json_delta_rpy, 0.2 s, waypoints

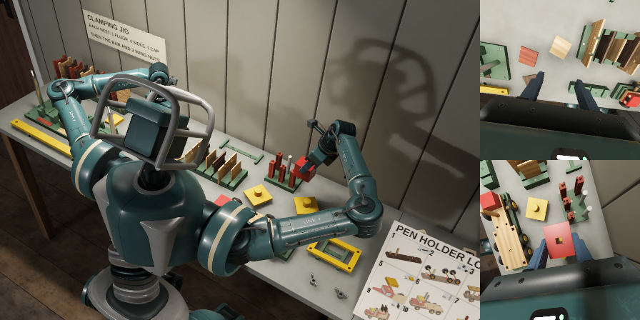R 507 -207 984, 4 42 -91, 100 -8 1, 44. L 399 299 982, 0 -1 -100, -5 -100 1, 60. Base. Camera -514 -564 1983, 63 38 -68, 54 -84 4

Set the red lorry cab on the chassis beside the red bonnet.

{"right": {"position": {"x": -20.8, "y": 15.2, "z": 1.0}, "rotation": {"roll": 0.0, "pitch": 0.0, "yaw": 9.0}, "grip": 0.32}, "left": {"position": {"x": -0.1, "y": 0.0, "z": 0.1}}, "base": {"forward": -0.1, "left": -0.1, "turn_left": 0.0}}
